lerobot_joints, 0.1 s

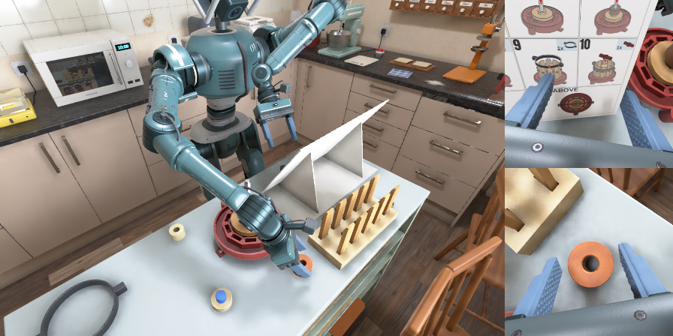R joints 84 34 -105 49 -56 48 -49, 672 -244 41, 35 42 -84, 77 -64 -1, 62. L joints 126 1 -116 120 -115 63 114, 412 -65 187, 66 -17 -73, -26 -97 0, 71. Torso joints 458. Base. Camera 872 -557 617, -61 49 -63, 64 77 -2
{"right_j1.pos": 84.2, "right_j2.pos": 33.9, "right_j3.pos": -105.2, "right_j4.pos": 49.1, "right_j5.pos": -55.7, "right_j6.pos": 48.2, "right_j7.pos": -48.6, "right_grip.pos": 56, "left_j1.pos": 125.7, "left_j2.pos": 1.4, "left_j3.pos": -115.6, "left_j4.pos": 119.6, "left_j5.pos": -115.3, "left_j6.pos": 63.0, "left_j7.pos": 114.2, "left_grip.pos": 65, "t1.pos": 457.6, "forward.pos": 0.0, "left.pos": 0.0, "turn_left.pos": 0.0}

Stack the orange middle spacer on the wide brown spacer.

{"right_j1.pos": 82.0, "right_j2.pos": 33.0, "right_j3.pos": -104.5, "right_j4.pos": 47.1, "right_j5.pos": -55.3, "right_j6.pos": 47.4, "right_j7.pos": -50.4, "right_grip.pos": 56, "left_j1.pos": 125.7, "left_j2.pos": 1.4, "left_j3.pos": -115.6, "left_j4.pos": 119.5, "left_j5.pos": -115.3, "left_j6.pos": 63.0, "left_j7.pos": 114.2, "left_grip.pos": 65, "t1.pos": 457.7, "forward.pos": 0.0, "left.pos": 0.0, "turn_left.pos": 0.0}
